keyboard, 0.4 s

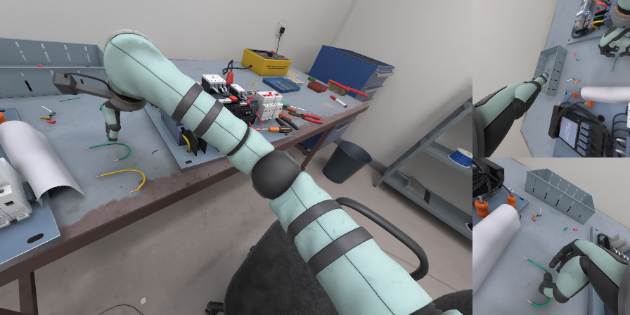R -215 281 311, -15 95 -27, -53 15 84, 5, tips 14 27 90, 15 52 92, 5 36 63. L -366 83 193, -22 96 -15, 28 -9 -96, 25, tips 47 -87 63, 22 -121 81, 3 -129 86. Base. Head -28 15. Camera 316, 16 65 74, 97 -24 0

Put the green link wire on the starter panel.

R> a6 f16 w7
